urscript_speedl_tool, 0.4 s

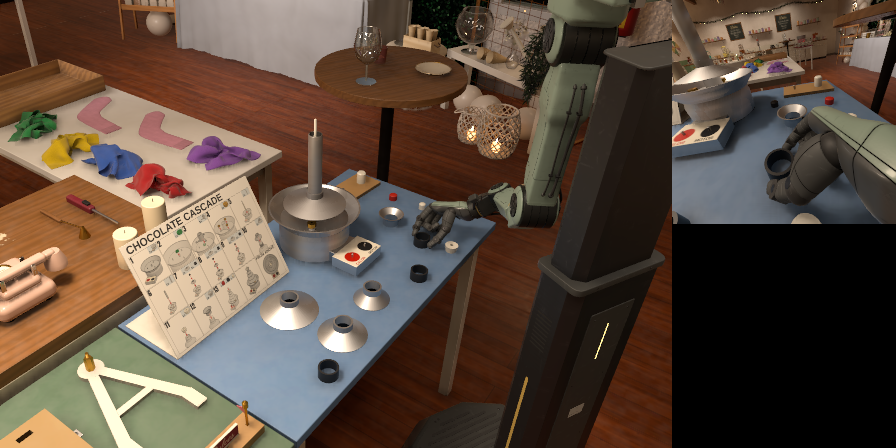R 298 1090 1544, -58 72 -38, -56 0 83, 32, tips 19 20 149, 19 90 150, 8 52 90, -13 49 79. Base. Camera 1113, 2 56 83, 100 -3 0

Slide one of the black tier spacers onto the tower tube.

speedl(in_tool([0.000, 0.000, 0.000, 0.00, 0.00, 0.00]), a=5)
rq_move(225)
set_thumb([0.002, 0.021, -0.005])
set_index([0.003, -0.024, -0.004])
set_middle([0.000, 0.000, -0.005])
set_ring([0.001, -0.001, -0.003])
set_base([0.000, 0.000, 0.000])
